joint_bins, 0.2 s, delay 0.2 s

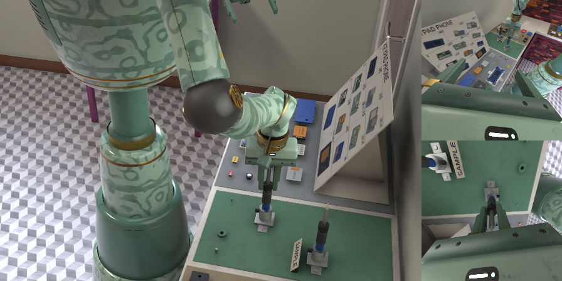R joints -12 50 -34 103 55 -76 -3, 208 -338 117, 0 0 -100, -86 50 0, 21. L joints 27 23 -26 67 129 -102 111, 428 120 306, -14 -90 -41, -97 21 -13, 110. Torso joints 659. Base. Camera -324 -1104 952, 36 71 -61, 89 -45 0

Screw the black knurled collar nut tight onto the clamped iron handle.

118 113 148 129 123 118 201 0 128 128 128 128 128 128 128 255 128 128 128 128
